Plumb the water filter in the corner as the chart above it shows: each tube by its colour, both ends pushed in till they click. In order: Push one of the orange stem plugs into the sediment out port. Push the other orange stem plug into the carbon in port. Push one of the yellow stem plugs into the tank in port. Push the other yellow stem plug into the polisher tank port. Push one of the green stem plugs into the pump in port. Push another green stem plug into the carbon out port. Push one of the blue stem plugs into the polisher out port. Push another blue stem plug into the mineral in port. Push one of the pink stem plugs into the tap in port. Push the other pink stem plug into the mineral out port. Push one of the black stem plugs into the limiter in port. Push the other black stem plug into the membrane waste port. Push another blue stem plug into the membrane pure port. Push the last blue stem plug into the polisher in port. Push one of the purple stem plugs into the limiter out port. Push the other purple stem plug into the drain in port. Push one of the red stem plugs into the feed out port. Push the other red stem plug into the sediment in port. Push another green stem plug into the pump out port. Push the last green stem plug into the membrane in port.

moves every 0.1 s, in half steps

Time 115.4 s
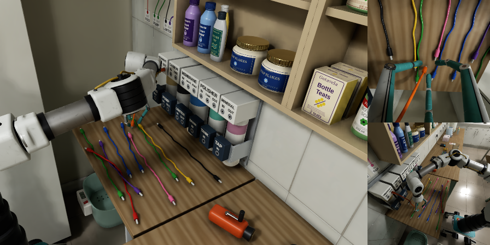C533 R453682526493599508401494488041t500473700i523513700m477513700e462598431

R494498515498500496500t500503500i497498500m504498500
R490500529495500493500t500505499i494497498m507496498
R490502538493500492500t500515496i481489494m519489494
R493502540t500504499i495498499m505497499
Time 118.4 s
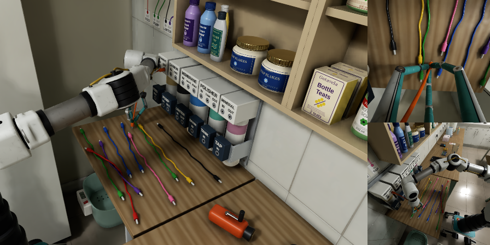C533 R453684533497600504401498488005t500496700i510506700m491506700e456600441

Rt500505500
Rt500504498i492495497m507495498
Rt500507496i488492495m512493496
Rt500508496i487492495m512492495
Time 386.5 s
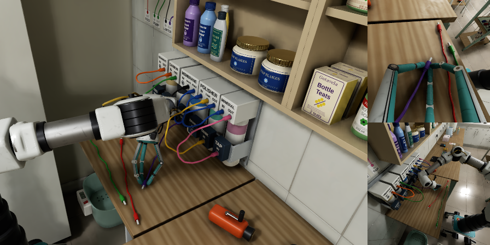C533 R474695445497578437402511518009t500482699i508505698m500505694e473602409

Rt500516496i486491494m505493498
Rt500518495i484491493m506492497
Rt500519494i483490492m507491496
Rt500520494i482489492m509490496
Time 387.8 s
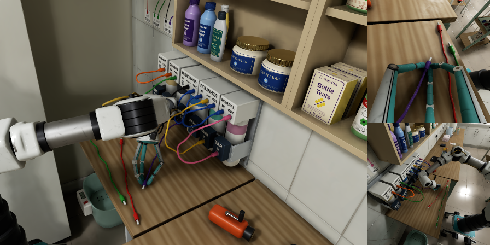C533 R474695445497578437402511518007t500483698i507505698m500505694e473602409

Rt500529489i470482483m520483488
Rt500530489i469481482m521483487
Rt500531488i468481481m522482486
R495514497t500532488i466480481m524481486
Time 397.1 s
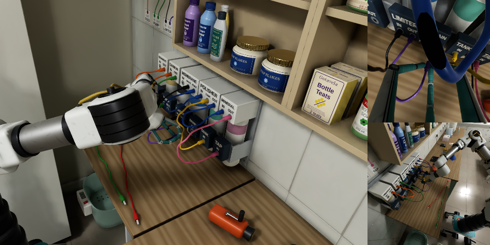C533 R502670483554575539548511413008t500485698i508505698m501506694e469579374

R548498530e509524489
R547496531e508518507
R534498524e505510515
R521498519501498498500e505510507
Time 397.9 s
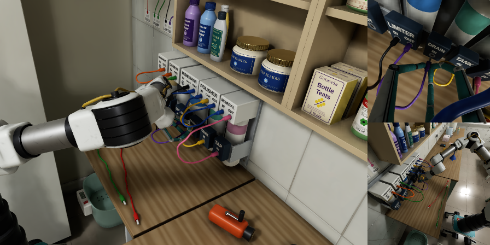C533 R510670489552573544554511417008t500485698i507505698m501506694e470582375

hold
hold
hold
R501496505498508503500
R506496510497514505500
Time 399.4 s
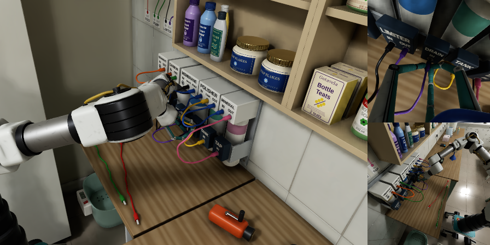C533 R513670491553575540549512413008t500485698i507506698m502506694e471582379

R505496507
R510496510
R517496514
R521498516
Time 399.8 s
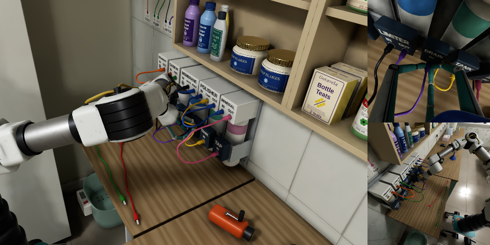C533 R514670492553575540548512413008t500486697i507506698m501507694e471582380

R522496515
R525496517
R527496518
hold
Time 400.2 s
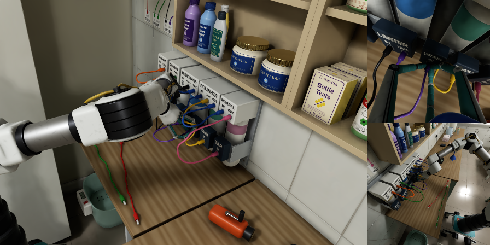C533 R515669493553575540548512413007t500486697i506507698m500507694e471583381

R514498508
R506500501
R499500497
R495498497
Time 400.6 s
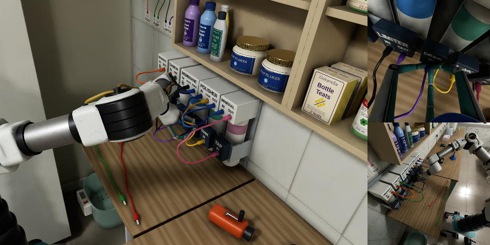C533 R515669492554574540548512413007t500486697i506506698m500507694e471583381

R495498497
hold
hold
hold
Rt500530488i467478480m524480485
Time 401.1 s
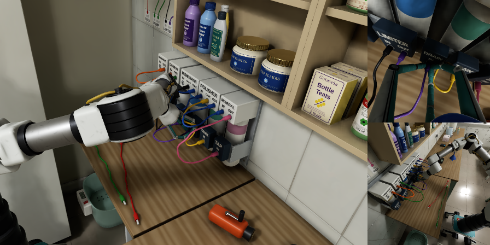C533 R515670492554574540548512413007t500486697i506506698m501507694e471583380

R496496500t500516495i484488491m508489495
R492496498t500499500i504500499m489501503
R489492496497500501500t500493502i512505501m482505505
R476480486t500493502i513505502m482504505
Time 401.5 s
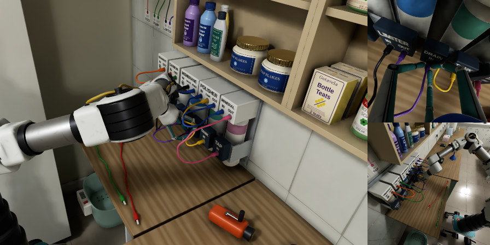C533 R514669492554574540548511413021t500480699i512509698m487510698e471582380

R458468476i513505502m488502502e490478473
R430468457t500499500i509503501m496500500e487476458
R405476441m499500500e485476445
R385486427t500501500m501500501e484478440
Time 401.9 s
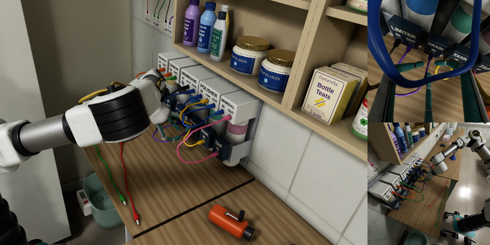C533 R504665485554574539548511413034t500478700i523512700m480511699e469579375

R375490424498498503500i501500501m501500501e483480437
R378496432495486504500i500500501m501500500e484488435
R382502448492472507500i499499500e486496436
R392508470489460507500i497499500
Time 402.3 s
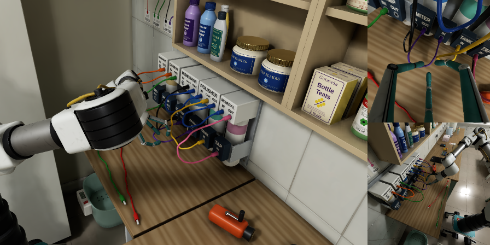C533 R485665475549576542555510417033t500479700i522512700m482511700e466576365

R401514491489454507500i496499499
R409518510490450506500
R415520520493448505500
R418522526494448506500
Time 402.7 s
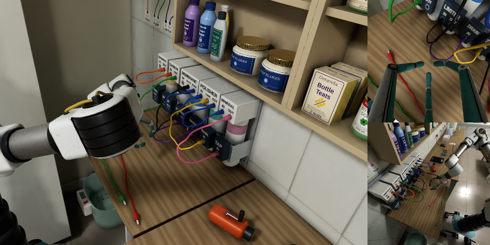C533 R470668477534580549575508434031t500479700i519511699m482511700e466577362

R421522528495448504500e509518501
R422522531498448503500e510518503
R424522532499448502500
R422524531501448503500
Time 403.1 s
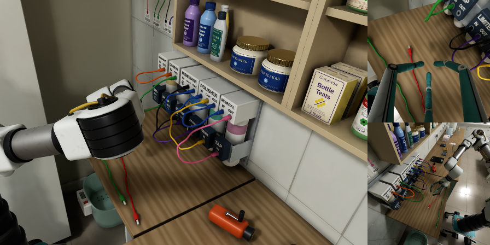C533 R457672482518581555590508457031t500479700i519511699m482511700e467579363

R424524532503448502500
R424526535505448503500
R430528538506450501500
R447538548508450502500
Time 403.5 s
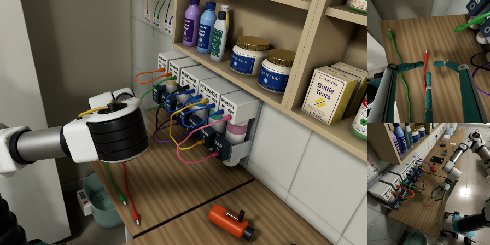C533 R445677488502580559598510484031t500479700i519511699m482511700e470584367

R470546556509454501500e524560535
R492548558507464500500
R507542552507476500500
R509528537
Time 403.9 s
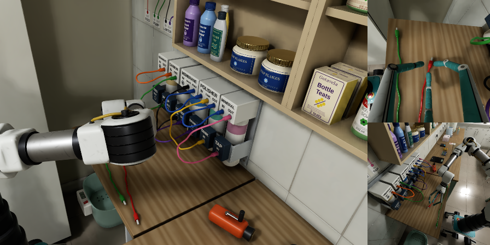C533 R443684497490578561599510503031t500479700i519511699m482511700e474592373

R506516522
R503506511
R500502504
hold
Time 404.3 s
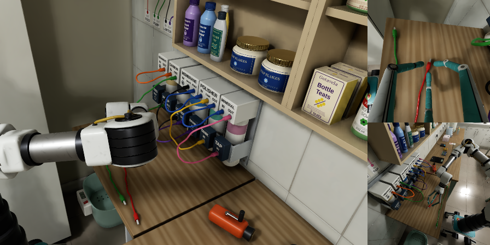C533 R444685499489578562599511505031t500479700i519511699m482511700e474595375

hold
hold
R500512507500502500500
R504528514500504500500
R505542519498506499500
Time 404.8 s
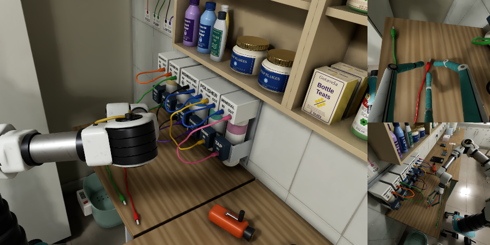C533 R444687499489578562599511504031t500479700i519511699m482511700e475596376

R504548521498508499500
R502546517
R500542512t500502500i498499500m502499500
R499534506t500505499i496497499m501499500e504516514
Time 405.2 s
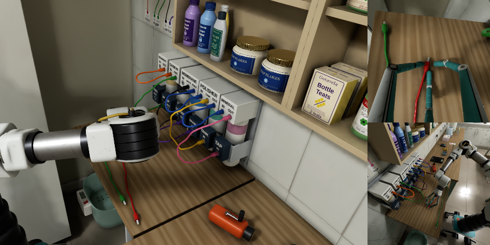C533 R445694502492578562599510501023t500479700i519511699m491508696e475597381

R498528503t500511496i487492496m504495499e503512506
Rt500524491i473484488m513489494e501508505
R498516503500500500500t500535485i463479480m523480487
Rt500534486m523479486
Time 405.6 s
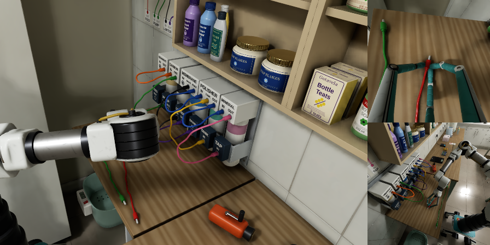C533 R445695502491578563599511501008t500484697i507504696m500506693e475598383

Ri468481481m523478486
Rm522477486
hold
hold
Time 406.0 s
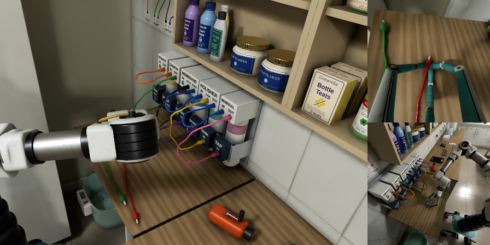C533 R445695502491577563599511501007t500484697i507504696m501506693e476598382

R499490502498504499500
R494468503498508499500m521476486
R484446512499518497500
R470434520499526497500t500530488i471483484m517477488
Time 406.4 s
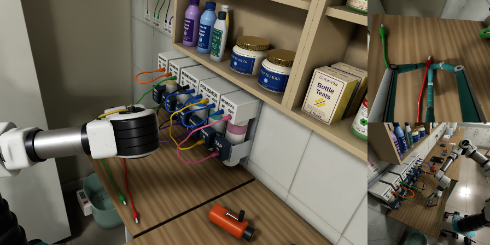C533 R445691503494578563599511495007t500484697i507504696m500506693e475595383

R453438538499536497500t500523493i479488490m509481494
R447452552498544499500t500525491i477486488m511479492e477448593
R449460568500550500500t500524492i479487490m510480493e476466611
R461466572500552500500e469474618
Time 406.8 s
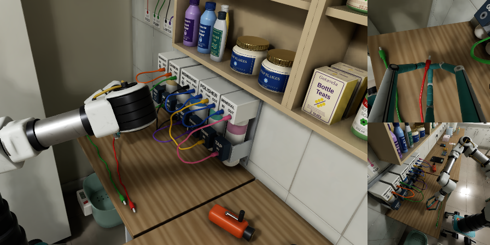C533 R438684511509578562596511473007t500484698i507504696m499506694e472586396

R480468574503552499500
R499470573503552499500i480488489m511480492
R515470573503552499500
R527470573501552498500
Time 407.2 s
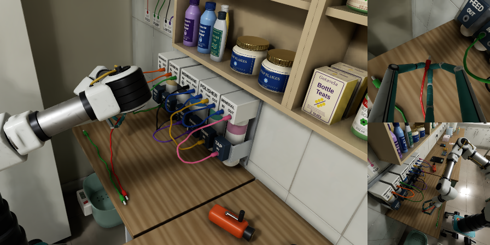C533 R440679523526578558584511448007t500484698i507504696m499506694e467584413

R533470575501552498500t501524491m510479492
R537468577501552498500
R537468579500552500500e451498589
R538468582500552500500
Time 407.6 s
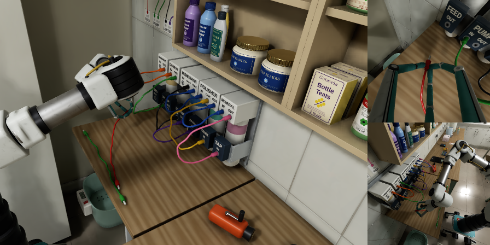C533 R447675534541578548566511426007t500483698i506504696m498505694e460584427

R543468585501552498500
R550470586501548498500
R557476581501542498500
R560480572501534498500
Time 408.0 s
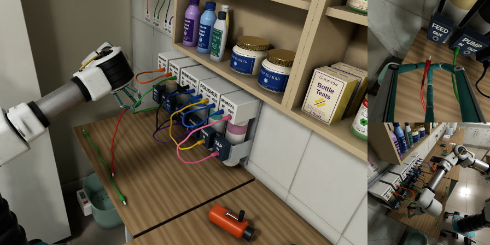C533 R457671547552578536545511411007t500483698i506504696m498505694e452585441

R558488559503522499500t501525491m510478492
R555492545
R540494530
R524496518501500498500
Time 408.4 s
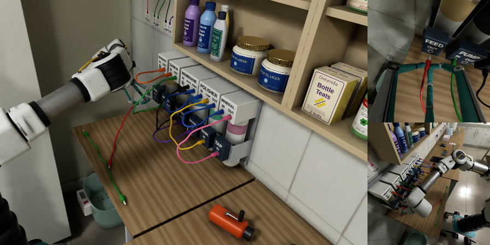C533 R465670553554578532539511408007t500483698i506504696m498505694e448589446

hold
hold
R499498502t501525491i480489490m509477492
hold
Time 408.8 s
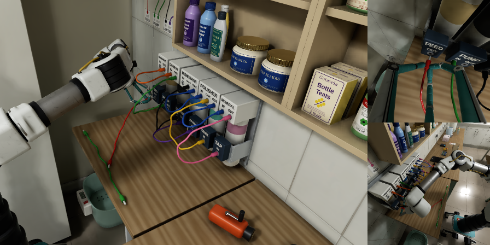C533 R466669554555577533539511409007t500483698i506504696m498505695e448590447

hold
hold
hold
hold
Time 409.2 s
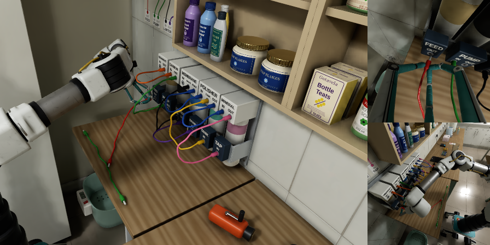C533 R466669554555577533539511409007t500483698i504504696m496505695e448590447

hold
Rt501525491i482488490m513478490
R500498500500498500500
R503498502500490500500
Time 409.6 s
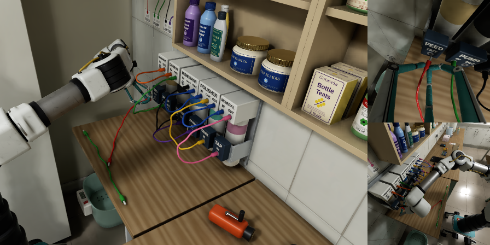C533 R466669554554577533539511409007t500483698i503505696m495504695e448590447

R509500505500486500500
R512500507
R513500510
R513498510
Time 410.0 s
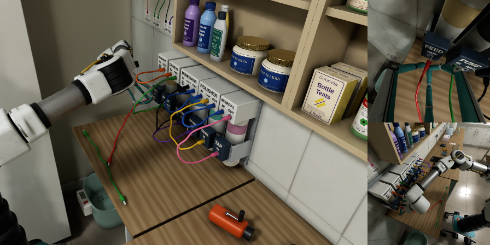C533 R468670555552577536545511411007t500483698i503505696m495504696e450591445

R508498509
Rt501526491i482486489m518478488
Rt501529489i479484487m523476485
Rt501532487i477482484m529476481
